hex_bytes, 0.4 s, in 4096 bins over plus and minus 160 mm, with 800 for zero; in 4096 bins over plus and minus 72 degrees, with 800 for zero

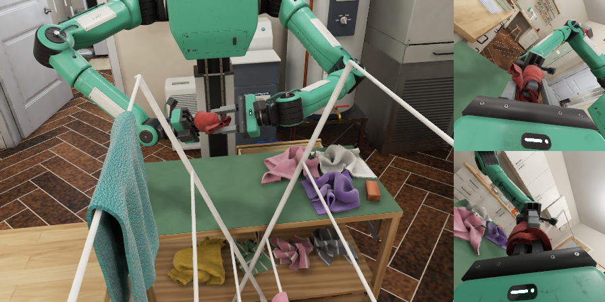R -43 469 923, 97 -21 -14, -25 -88 -41, 10. L -49 467 918, -97 20 15, -1 -63 78, 47. Base. Camera 1531, -2 53 85, 100 4 0

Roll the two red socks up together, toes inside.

800800800800800800E8A8017FB7B68047FE80AA24800800800
